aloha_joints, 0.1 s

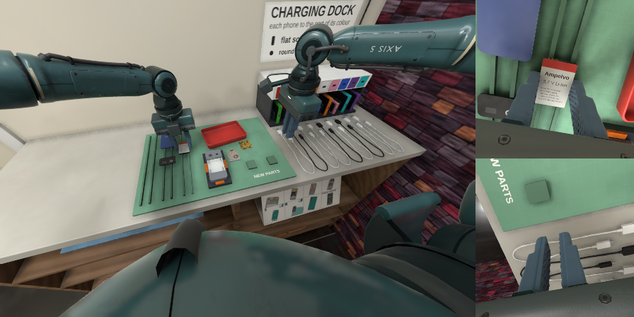R joints 123 55 -118 110 -73 84 -41, 425 -259 108, 1 0 -100, 100 1 1, 12. L joints 108 12 -120 74 115 -70 54, 535 55 30, 1 -1 -100, 1 -100 1, 33. Torso joints 248. Base. Head -15 47. Camera 106 -21 395, 65 -18 -74, -26 -97 0
[1.876, 0.210, -2.089, 1.285, 2.008, -1.229, 0.934, 0.30, 2.153, 0.966, -2.058, 1.924, -1.274, 1.464, -0.715, 0.11, 0.248, 0.000, 0.000, 0.000, -0.263, 0.828]

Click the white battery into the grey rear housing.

[1.890, 0.213, -2.079, 1.287, 2.013, -1.246, 0.933, 0.00, 2.153, 0.966, -2.058, 1.926, -1.275, 1.464, -0.714, 0.11, 0.248, 0.000, 0.000, 0.000, -0.262, 0.828]
